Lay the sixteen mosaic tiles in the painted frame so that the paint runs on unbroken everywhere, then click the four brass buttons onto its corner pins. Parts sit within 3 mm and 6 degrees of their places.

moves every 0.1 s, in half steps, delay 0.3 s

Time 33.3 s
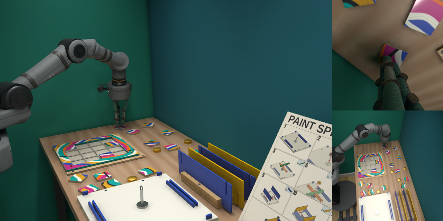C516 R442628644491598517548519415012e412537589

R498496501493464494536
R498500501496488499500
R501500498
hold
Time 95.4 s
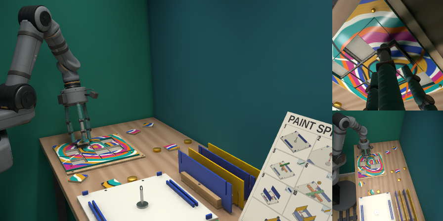C516 R413623584514595474456530585057e388507570

R501510498
R502510499
R502506501500500500500
R500504500
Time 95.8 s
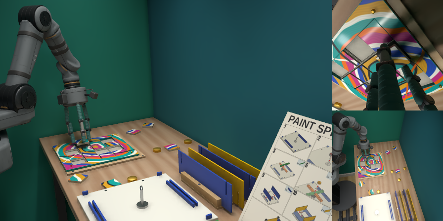C516 R413624584514595474456530585057e388507570

R500504500
hold
R500502500500500500511
hold
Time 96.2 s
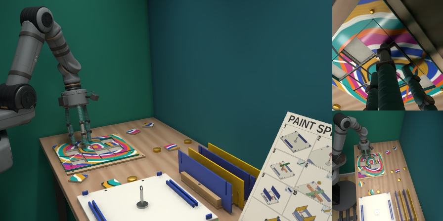C516 R413626584513595473456530585057e389508572

hold
hold
hold
hold
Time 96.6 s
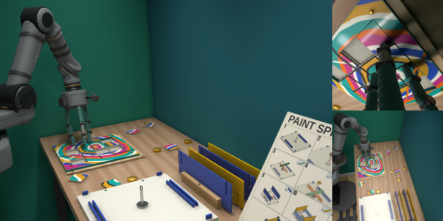C516 R413626584513595473456530585066e389508572

R500492500
R499486498
R500480494501506498500
R505474485503514497500
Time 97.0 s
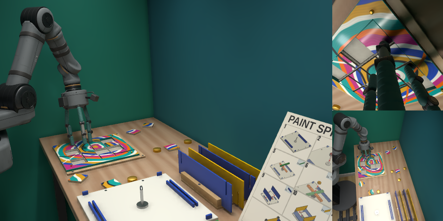C516 R413626584513595473456530585068e389508572

R513466464508532494500
R520460441513552491500
R527452424516570488500
R530446413519582487500e480472398
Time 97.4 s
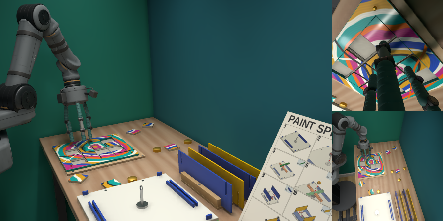C516 R414621582513596474463529588068e388506568

R531450411518588489500e475480403
R532458414515588490500e477490416
R533474416513588491500e484496435
R535488417512590493500e491498452
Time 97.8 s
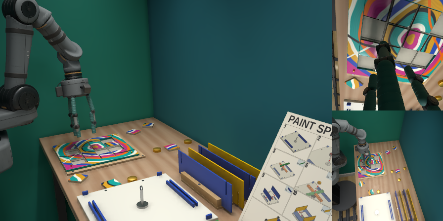C516 R420609562509598483527514595068e384498541

R537496419514590496500e504500466
R538502422513588498500
R542508423511588499500
R544514423509590498500
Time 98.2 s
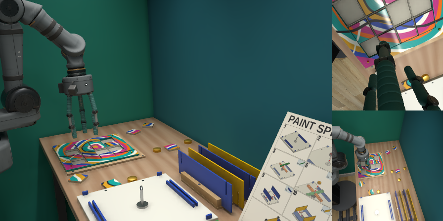C516 R427605546505599489577503564068e382497531

R546520424508590500500
R548526424508588502500
R550532423507588504500
R550536423507588506500
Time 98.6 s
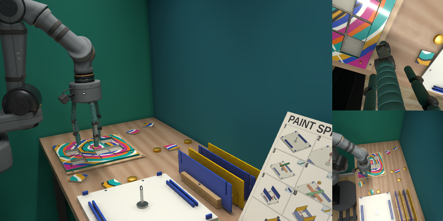C516 R437608527500600497600500492068e391497524

R546540430505578506500
R540544443503562505500
R525546466501540502500
R513542483500520500500
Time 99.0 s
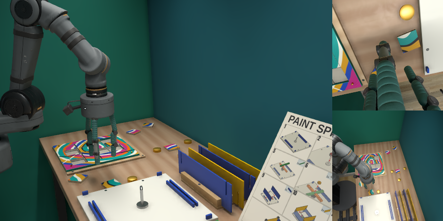C516 R447616510495600505574507433068e410501515

R504526495
hold
hold
hold
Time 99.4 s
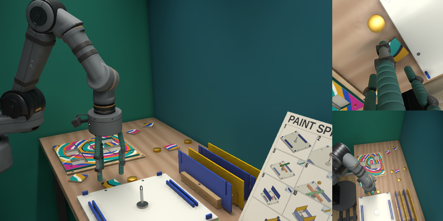C516 R451624505494600507558509419068e419505509

R502510501500500500500
R502520501
R502522501
R500518500
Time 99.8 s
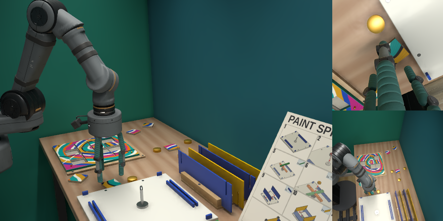C516 R451625505495600506559508420068e419505510

R500512500
R500508500
R500504500
hold
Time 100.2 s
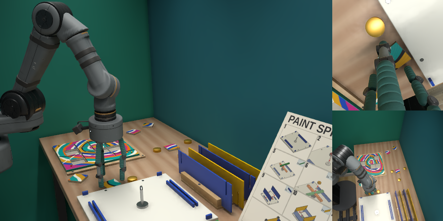C516 R451629505494600507559509420068e423507509

hold
R500500500500500500487
hold
hold
hold
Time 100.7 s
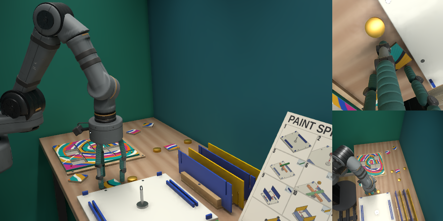C516 R451630505495600506559508420068e423507509

hold
hold
R500494500
R499486502
R498478508500496500500
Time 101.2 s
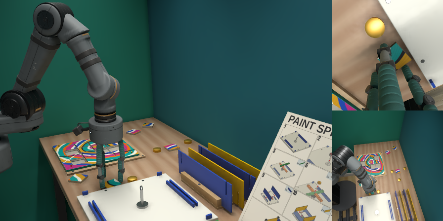C516 R451630505495600506559508420057e423507509

R495474515500490500500
R487466538500474500500
R477460562500460500500
R469462583500448500500
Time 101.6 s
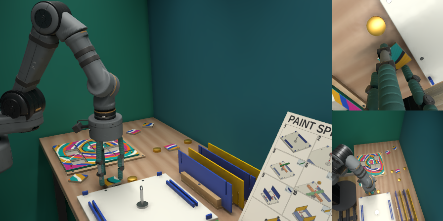C516 R451626506495600506560508421057e420505511

R466470592502438501500
R467484597502434501500
R467494599500434500500
R468502599500434500500
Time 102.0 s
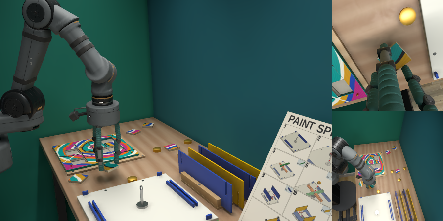C516 R447619518493600505580508440057e412502518

R468506599501436502500
R471510598501436502500
R474512595502436501500
R475516584502444499500
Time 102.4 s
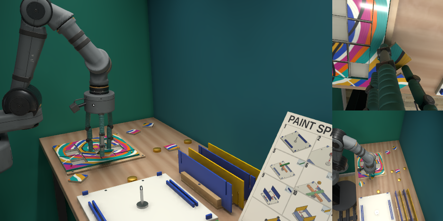C516 R439617543492600500599508492057e406501533

R479518569502454499500
R489520543502470501500
R498520522502486501500
R500512508502496501500
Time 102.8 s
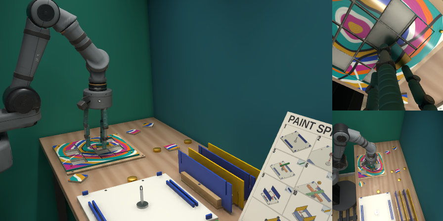C516 R433620562492600496593508537057e405503546

hold
hold
hold
hold
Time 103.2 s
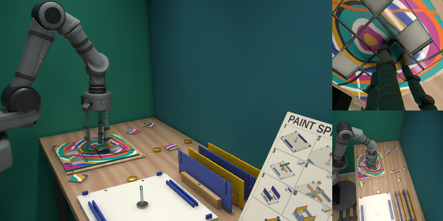C516 R432624567492600496588509547057e407504549

hold
R501506498
R502514499
R502516499
R502512501
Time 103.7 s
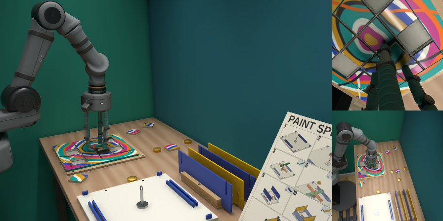C516 R432624567492600496588509547057e407505548

R500506500
R500504500
R500504500
R500502500498500499511
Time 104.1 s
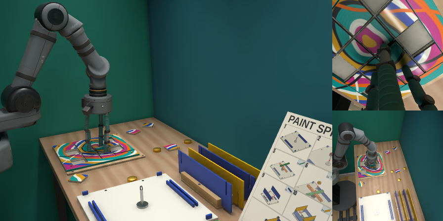C516 R432627567492600496588509546057e409506550

hold
hold
hold
hold
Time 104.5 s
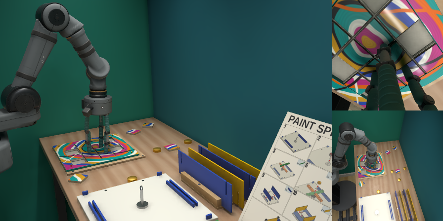C516 R432627567492600495588509546059e409506550

hold
R500494500
R501486498
R506478500501504498500
R516474503501510498500
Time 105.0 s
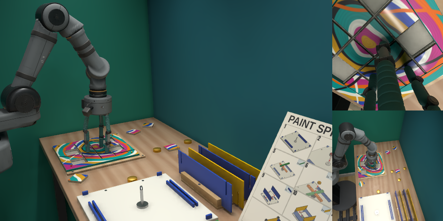C516 R432627567492600495588509546068e409506550

R538470507500526500500
R561470512500544500500
R583478516501558498500
R598488521501568496500
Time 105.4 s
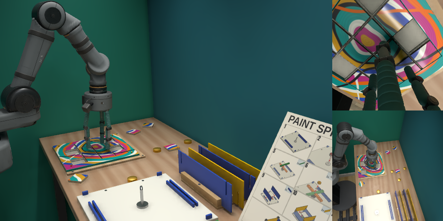C516 R435622567493600496591508541068e408505548

R604496521501572498500
R606500521502572499500
R609504520502572499500
R611506520502572499500
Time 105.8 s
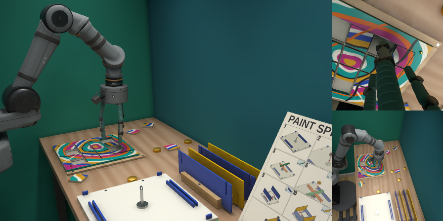C516 R451618570493600499600507503068e415508548

R613510521502572499500
R613514519502570499500
R601518518502560499500
R583520514502550499500
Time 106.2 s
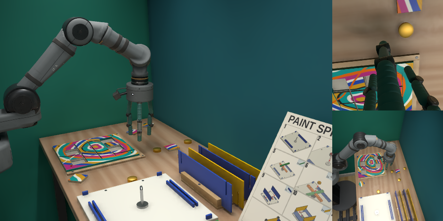C516 R478618575493600503582507444068e435524551

R553522510502532499500
R528520504502516499500
R513512504
hold
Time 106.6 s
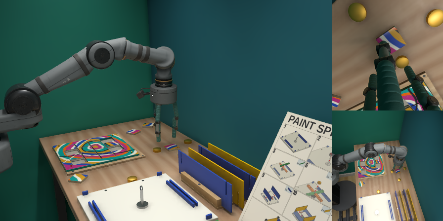C516 R496622578495600506554508416068e446540551

R501500502501500498500
hold
hold
R502510499
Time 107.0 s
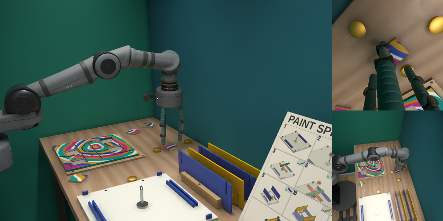C516 R500625578495600507547509412068e449546551

R502520499500502500500
R502524501
R499520502
R500514500
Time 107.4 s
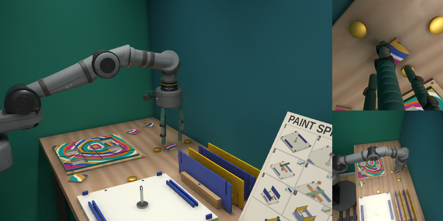C516 R500626578496600507547508412068e449547551

R500508500
hold
R500502500
hold
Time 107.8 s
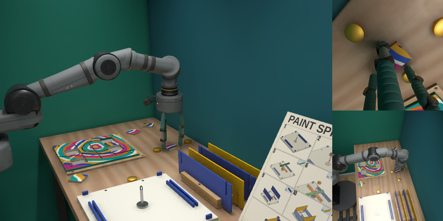C516 R500630578496600507547509412068e449548551

R500500500500500500487
hold
hold
hold
hold
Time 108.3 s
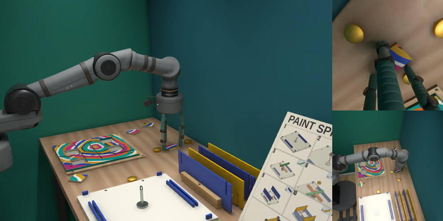C516 R500630578496600508546509412064e449548551

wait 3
R500494500
R500486500
R495478503500504500500
R486472506500512500500
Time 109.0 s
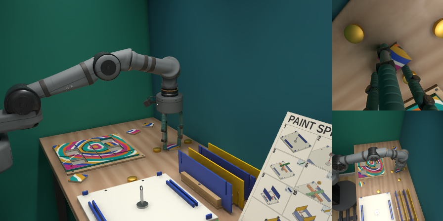C516 R500630578496600507546509412057e449548551

R462464516500526500500
R441460524500544500500
R419460532500558500500e418418532
R406466535498568499500
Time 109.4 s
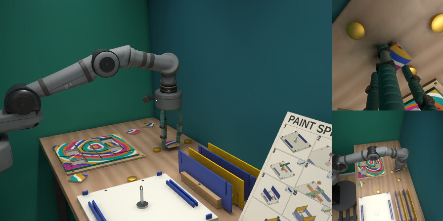C516 R498625579496600508540509409057e445540552

R399480537498572501500
R400492535499574502500
R403502532499574502500
R401506531499574502500
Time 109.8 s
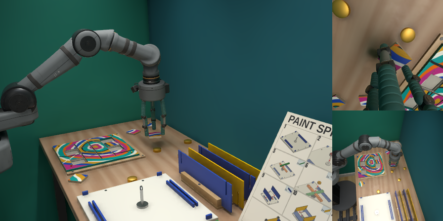C516 R480617587502600509496509400057e425523559

R399510531498572501500
R402514529498572501500
R413518524499564502500
R430520519499552502500
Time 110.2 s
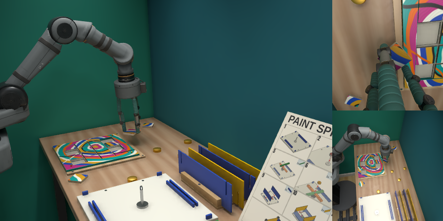C516 R458618594506600508444510418057e405515565

R455520512499534502500
R477520508499518502500
R491514503
hold
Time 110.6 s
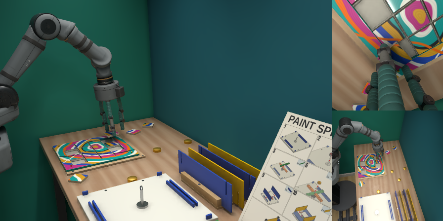C516 R441622599508600504414509450057e394514570

hold
hold
R502506499
R502512499498500499500
